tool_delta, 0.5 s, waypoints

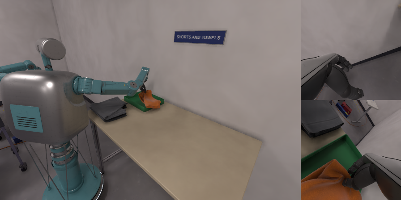R -51 496 1246, 35 93 -9, -66 31 68, 6, tips 16 30 126, 21 53 125, 2 50 127. L -966 426 1273, 2 100 9, -27 9 -96, 68, tips 15 -5 124, 21 -88 125, 4 -88 125. Base. Camera 1438, 1 42 91, 100 -2 0

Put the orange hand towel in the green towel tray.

R499554525507499499494t503537484i498481491m503486492 L500500500500500500499t500500500i500500500m500500500 B500500500
